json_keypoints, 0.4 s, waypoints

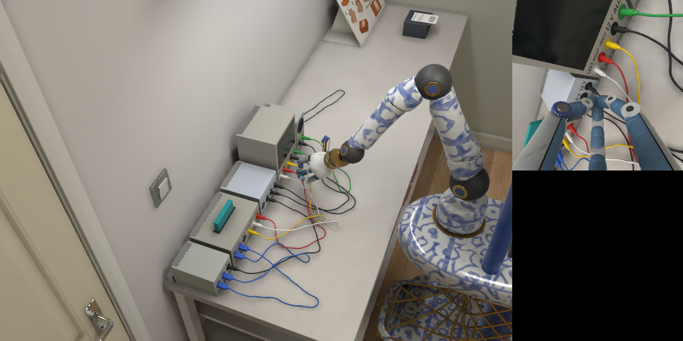R 581 26 940, 71 -7 -71, -70 8 -71, 0, tips 0 -7 147, 6 4 147, -7 4 147. Base. Camera 68 1230 2287, 35 -61 -71, -90 -43 -8
{"arm": {"points": [496.5, 33.9, 1024.6, 588.2, 24.8, 947.1, 574.2, 26.4, 932.9], "thumb": [0.0, -7.2, 146.6], "index": [6.3, 3.8, 147.3], "middle": [-6.8, 3.9, 146.8]}, "base": [0.0, 0.0, 0.000]}

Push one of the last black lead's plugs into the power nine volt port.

{"arm": {"points": [501.0, -65.3, 1027.0, 589.9, -80.2, 947.2, 575.6, -77.7, 933.4], "thumb": [0.0, -2.6, 144.3], "index": [0.0, 0.2, 144.0], "middle": [-0.8, 0.4, 143.7]}, "base": [0.1, 0.0, 0.000]}
